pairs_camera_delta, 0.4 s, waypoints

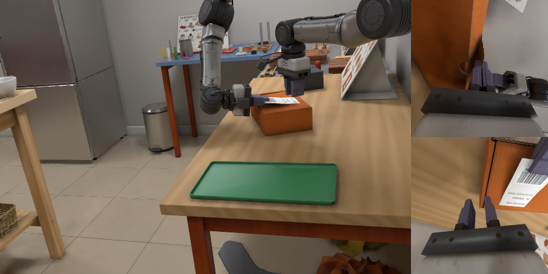R 267 -138 1229, 11 93 35, -37 -29 88, 22. L 192 -120 1332, 100 -1 9, 2 -94 -34, 0. Base. Camera 469, -12 -93 -35

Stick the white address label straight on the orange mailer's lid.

R: position x=+9 y=-9 z=+68 | L: grip=-1 | base forward=+0 left=+0 turn_left=+0.0
